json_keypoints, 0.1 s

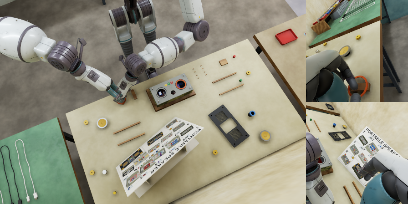R 439 -316 272, -1 0 -100, 82 57 0, 119, tips 21 -14 152, 30 130 154, 6 130 155. L 408 -254 24, 1 0 -100, -49 87 0, 0, tips 24 -43 133, 27 -74 136, 9 -54 92. Base. Camera 861 -262 1185, -29 12 -95, 41 91 -1
{"right": {"points": [439.7, -316.8, 392.0, 381.6, -355.7, 272.3, 496.0, -276.8, 271.8], "thumb": [21.3, -13.5, 151.9], "index": [29.9, 129.6, 153.6], "middle": [5.8, 130.3, 154.5]}, "left": {"points": [407.5, -254.0, 143.7, 403.5, -244.6, 23.7, 413.5, -262.5, 23.7], "thumb": [24.0, -42.8, 133.1], "index": [26.7, -73.7, 135.6], "middle": [8.7, -53.8, 92.3]}, "base": [0.0, 0.0, 0.000]}

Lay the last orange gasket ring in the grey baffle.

{"right": {"points": [439.9, -316.6, 392.0, 381.7, -355.5, 272.3, 496.2, -276.6, 271.7], "thumb": [21.3, -13.4, 152.0], "index": [30.0, 129.5, 153.6], "middle": [5.7, 130.2, 154.5]}, "left": {"points": [406.9, -254.5, 130.3, 402.9, -245.2, 10.3, 413.0, -263.1, 10.3], "thumb": [24.0, -42.7, 133.1], "index": [26.5, -73.6, 135.5], "middle": [8.7, -53.8, 92.5]}}
